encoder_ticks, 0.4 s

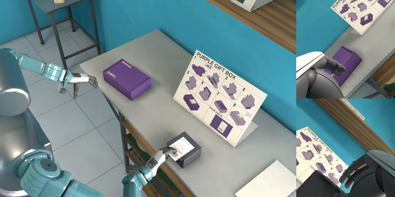R joints 53 49 -96 93 -63 -68 132, 577 -259 878, 87 2 -50, 50 1 87, 21, tips 15 29 124, 21 65 125, 4 65 125. L joints 53 64 -58 139 33 -80 66, 434 228 964, 10 -1 -99, -99 6 -10, 96, tips 15 12 123, 21 -104 125, 4 -107 125. Torso joints 313. Base. Camera 51 -821 2091, 39 54 -74, 80 -59 -1
2655,2607,952,3109,1334,1278,3554,21,15,29,124,21,65,125,4,65,125,2655,2771,1391,3633,2425,1138,2799,96,15,12,123,21,-104,125,4,-107,125,313,0,0,2048

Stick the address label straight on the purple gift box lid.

2654,2608,952,3110,1334,1278,3554,11,15,33,124,21,59,125,4,58,125,2655,2772,1391,3633,2425,1138,2799,96,15,12,123,21,-105,125,4,-107,125,313,0,0,2048
